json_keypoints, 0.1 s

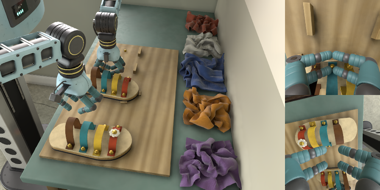R 343 -239 140, 0 -1 -100, -98 18 0, 20, tips 19 -18 109, 19 18 109, -19 18 109, -19 -18 109. L 357 59 33, 0 0 -100, 100 5 0, 0, tips 18 6 108, 19 -7 108, -19 -9 109, -19 8 109. Base. Camera 569 -697 663, -7 72 -69, 99 14 4
{"right": {"points": [343.3, -238.1, 260.4, 363.0, -242.8, 140.5, 323.9, -235.8, 140.3], "thumb": [18.6, -18.0, 108.8], "index": [18.6, 18.0, 109.0], "middle": [-18.6, 17.9, 108.8], "ring": [-18.6, -18.0, 108.8]}, "left": {"points": [356.1, 59.4, 153.4, 366.6, 59.6, 33.5, 346.6, 58.6, 33.4], "thumb": [18.4, 6.4, 108.3], "index": [18.6, -7.2, 108.2], "middle": [-18.6, -8.6, 108.9], "ring": [-18.6, 8.3, 108.8]}, "base": [0.0, 0.0, 0.000]}

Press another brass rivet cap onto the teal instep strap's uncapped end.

{"right": {"points": [343.1, -238.0, 260.5, 362.8, -242.8, 140.5, 323.7, -235.8, 140.4], "index": [18.6, 17.6, 108.8], "middle": [-18.6, 17.1, 108.8], "ring": [-18.6, -17.2, 108.8]}, "left": {"points": [355.6, 59.8, 142.3, 366.3, 60.0, 22.4, 346.2, 59.1, 22.3], "thumb": [18.5, 5.9, 107.6], "index": [18.6, -5.4, 107.0], "middle": [-18.6, -5.8, 107.3], "ring": [-18.6, 6.4, 107.6]}, "base": [0.0, 0.1, 0.000]}
